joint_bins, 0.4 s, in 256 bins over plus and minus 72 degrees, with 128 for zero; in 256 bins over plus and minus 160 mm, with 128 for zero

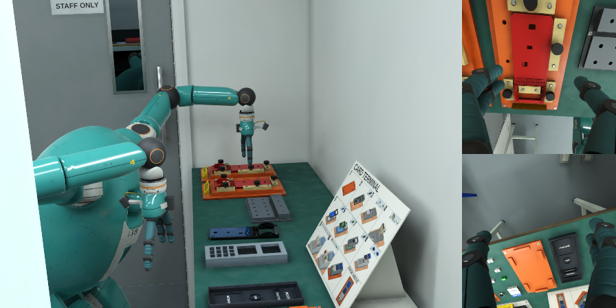R joints 121 120 -79 134 113 -93 -49, 326 -368 171, 0 1 -100, 0 100 1, 126, tips 0 -75 146, 12 74 147, -12 74 147. L joints 100 117 -77 93 -72 87 -76, 403 575 142, 1 1 -100, 25 -97 -1, 95, tips 0 57 146, 12 -55 147, -12 -56 147. Torso joints 385. Base. Camera 726 -1563 720, -17 95 -25, 98 17 -4

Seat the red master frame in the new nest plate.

128 128 128 128 128 128 128 255 128 128 128 128 128 128 128 128 128 131 122 134 120 127 137 128 194 128 128 128 128 128 128 128 128 128 128 128 128 128
